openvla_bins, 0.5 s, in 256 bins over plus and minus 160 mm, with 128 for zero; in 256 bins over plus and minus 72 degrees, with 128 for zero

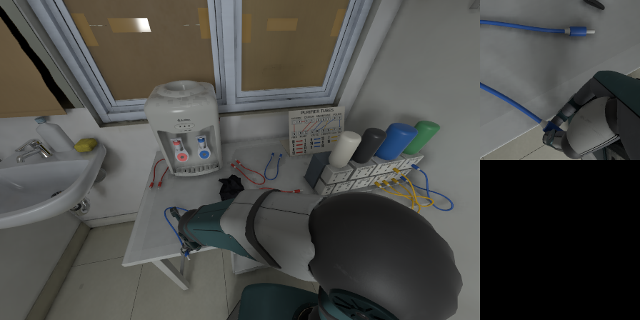R -187 320 565, -63 72 31, 58 17 80, 2, tips 15 35 124, 16 58 126, 6 45 62. Base. Camera 1397, 0 -75 -66

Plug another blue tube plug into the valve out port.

139 147 126 128 127 127 0 128 128 128 128 128 128 128 128 128 128 128 128
